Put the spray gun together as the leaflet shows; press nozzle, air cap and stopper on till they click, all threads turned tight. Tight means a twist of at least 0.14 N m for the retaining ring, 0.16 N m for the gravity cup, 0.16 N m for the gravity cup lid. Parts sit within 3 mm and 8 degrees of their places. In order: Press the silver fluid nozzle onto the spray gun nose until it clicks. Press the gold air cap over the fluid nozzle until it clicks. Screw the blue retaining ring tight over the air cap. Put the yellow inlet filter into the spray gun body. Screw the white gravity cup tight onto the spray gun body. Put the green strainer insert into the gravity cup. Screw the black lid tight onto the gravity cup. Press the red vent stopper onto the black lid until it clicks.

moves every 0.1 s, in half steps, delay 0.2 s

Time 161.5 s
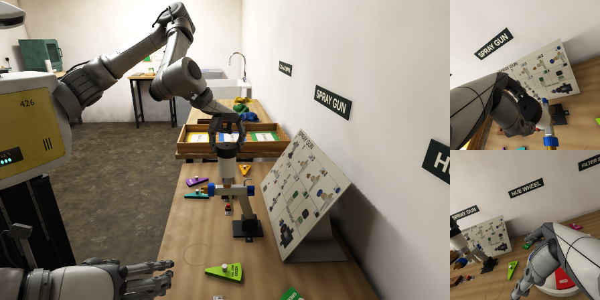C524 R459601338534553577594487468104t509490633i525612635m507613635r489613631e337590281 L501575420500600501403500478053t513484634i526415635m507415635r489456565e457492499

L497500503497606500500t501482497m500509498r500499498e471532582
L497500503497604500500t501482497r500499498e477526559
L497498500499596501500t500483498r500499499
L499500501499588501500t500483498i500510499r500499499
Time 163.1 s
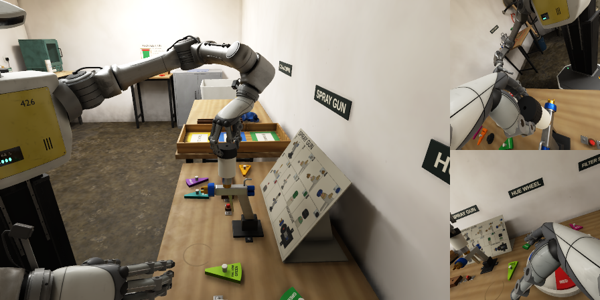C524 R459601338534553577594487468104t509490633i525612635m507613635r489613631e337590281 L502575420500600498585501553053t513484634i526415636m506415635r489454560e470516494

L497498500503608497500t500482497
L497498500503602497500t500482497e509490418
L497498500504588499500t500482497m501508498e498468429
L497496503506564497500t500482498e494462448
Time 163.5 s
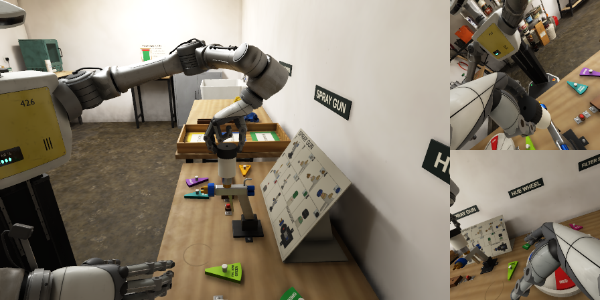C524 R459601338534553577594487468104t509490633i525612635m507613635r489613631e337590281 L502575420500600498598500480053t513484634i526415636m506416635r489454560e473516478

L497496503503536497500t500482498m502506499
Lt500482498
Lt499484498m501504499
Lt499486498i499510499
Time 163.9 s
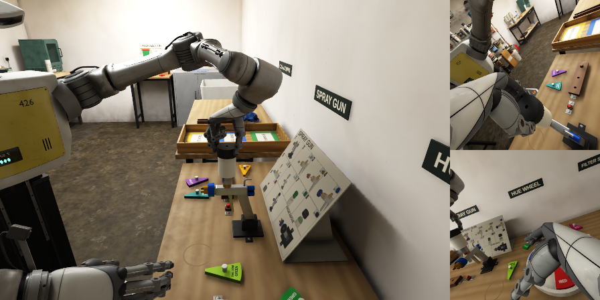C524 R459601338534553577594487468104t509490633i525612635m506613635r489613631e336590281 L501575419500600499584500445051t513483634i525414636m506418635r489454560e472511472

Lt499487498i499509499m501503499
Lt499487498
Lt498487498
Lt498487498i500509499
L501498507t499492499i500505500m501502500
L500500503501500499500t500499500i500501500m500501500
L497500500500500500500t500501500i500499500m500499500
hold
L499492501t500501500i500499500m500499500
